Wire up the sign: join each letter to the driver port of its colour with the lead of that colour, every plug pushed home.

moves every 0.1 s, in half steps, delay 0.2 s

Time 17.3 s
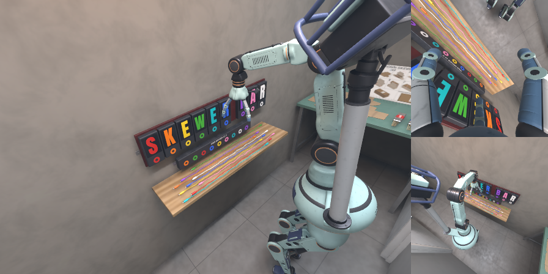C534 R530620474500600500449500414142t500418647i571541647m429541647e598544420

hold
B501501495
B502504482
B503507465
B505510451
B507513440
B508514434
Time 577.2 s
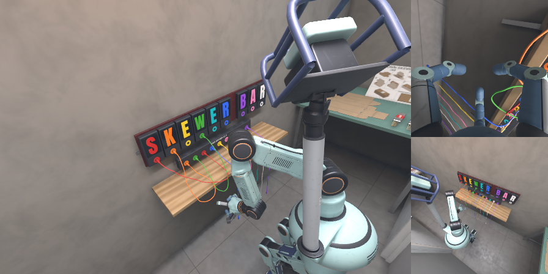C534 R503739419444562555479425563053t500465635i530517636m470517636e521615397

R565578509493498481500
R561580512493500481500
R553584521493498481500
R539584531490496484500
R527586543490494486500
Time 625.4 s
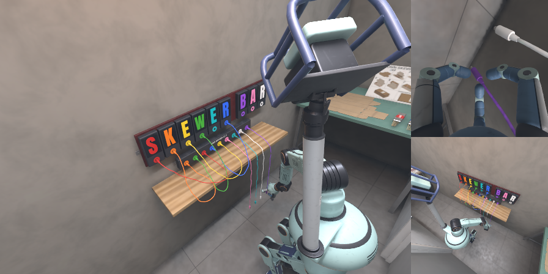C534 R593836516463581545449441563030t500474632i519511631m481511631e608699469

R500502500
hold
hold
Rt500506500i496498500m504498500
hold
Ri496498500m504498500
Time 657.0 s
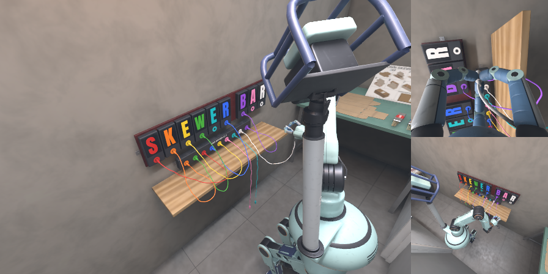C534 R621682528460515590457584467006t500489632i509503633m489506633e624590453

R508434526523488473500
R496450538523486473500
R483466554521484473500
R468486572519484473500
R453502585519484473500
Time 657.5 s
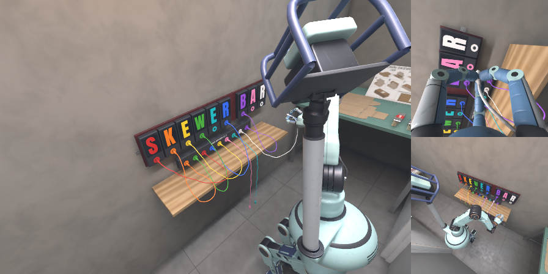C534 R623665534453508588482596481006t500489632i509503633m489506633e623585447

R446508594521482473500
R446512594520484475500
R448512591520486477500
R447510588522488477500
R453508577517492483500
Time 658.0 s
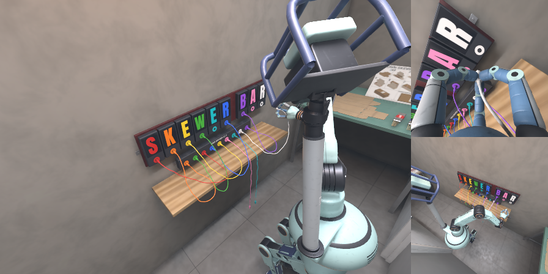C534 R610663559439506579512599501006t500489632i509503633m489506633e620594458

R459504562510496489500
R469502541505498495500
R482502523
R492502511
R497500504
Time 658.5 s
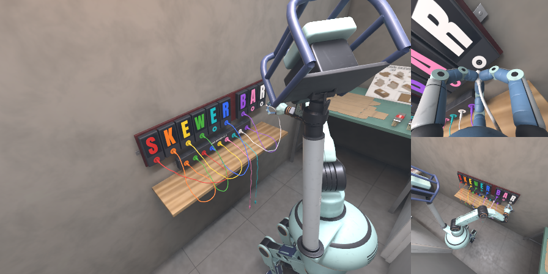C534 R598665577434505575525596516006t500489632i509503633m489506633e617606467

hold
hold
hold
hold
R495500505500506500500t500523480i470485466m529482467
R490500512498510498500t500524478i469484462m530482464
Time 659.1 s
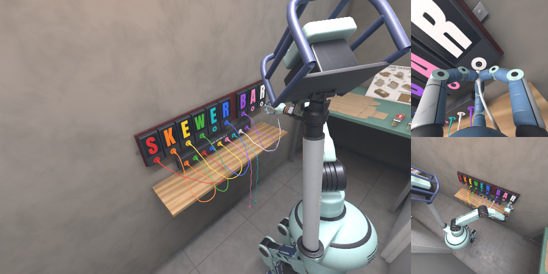C534 R597665579434505575525596515006t500489632i509503633m489506633e616607467

R485500518498510498500t500524477i469484461m531481463
R482500521498510498500
R485502520
R485500518m531481462
R485500518500502500500
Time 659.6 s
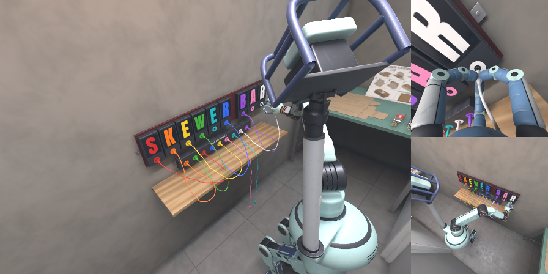C534 R595665582439506579527595513006t500489633i509503633m489506633e613606467

R485502520
R485502520
R487502520
R487502520
hold
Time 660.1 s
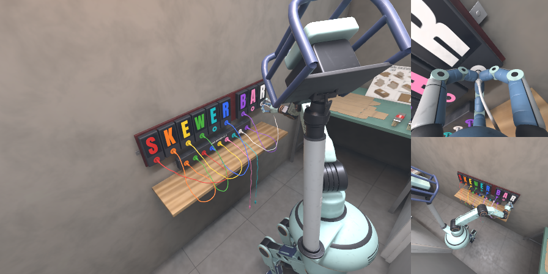C534 R593665585441507581527595512006t500489632i509504633m489507633e612608468

hold
R494502509
R502500500
R502500498
hold
hold
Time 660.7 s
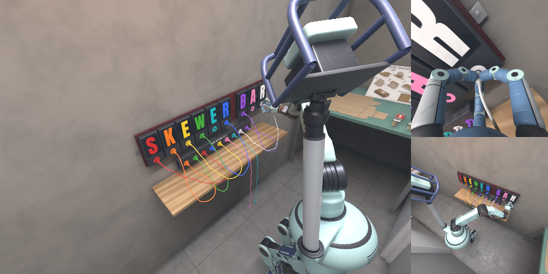C534 R593665585441507580527595512006t500489632i509504633m489506633e612607468

Rt500514490i481490483m519489484
Rt500500499i499500500m501500500
Rt500498500i501501500m499501500
Rt500496500i503502500m497502500
Rt500490500i510507499m492505499
Rt500479501i522514499m480511500
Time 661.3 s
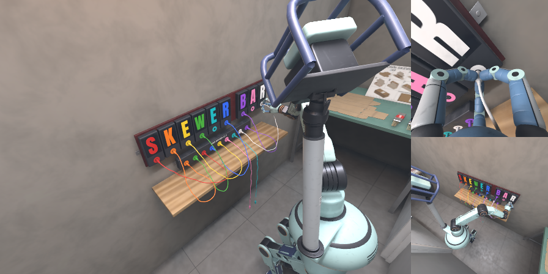C534 R593665585441507581527595512008t500488633i510504634m488507634e612607467

Rt500482503i519512502m482510502
Ri512507503m489506503
Ri504502502m497502502
hold
R503500496
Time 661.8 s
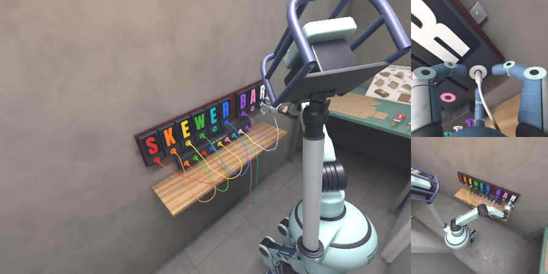C534 R593665585441507581527595512052t500466635i530517635m470517635e612607467

R510500488
R523500473
R533502459
R540508444496500501500
R541518434489502504500
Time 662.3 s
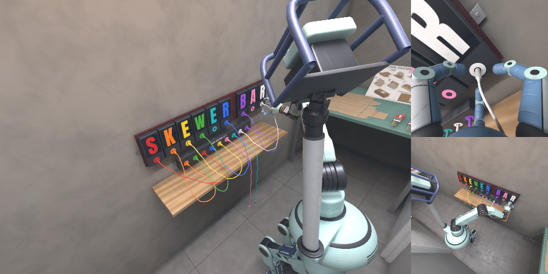C534 R594665583441507581528595512054t500466636i530517636m469518636e613605466

R540532428483506505500
R538546421477510506500
R536552419474510508500
R536554417474510510500
R539556415472512510500
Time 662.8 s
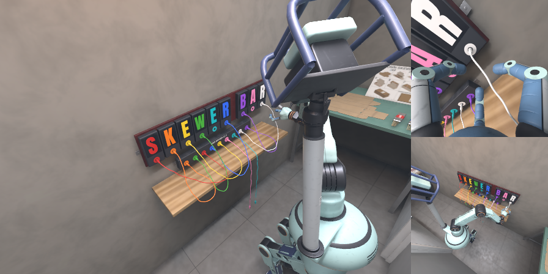C534 R606672563445514582524597499054t500466636i530517636m470518636e617597460

R537558415472514510500
R530560420474514512500
R521566424476512512500
R507572432475512514500
R492580438475510516500
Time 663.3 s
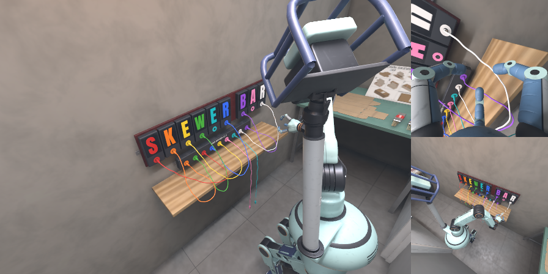C534 R616687541453529583513596474054t500466636i530517636m470518636e621592456

R481582444475510514500
R477588443475510514500
R477588443475510514500
R479588446476510512500
R477586445476508510500
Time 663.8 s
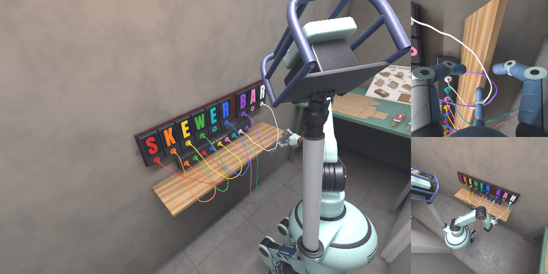C534 R615707525457540581498589454054t500466636i530517636m470518636e623599461

R475588443476508510500
R477586445476508510500
R479586446476508508500
R479586444479508507500
R477586443479506507500
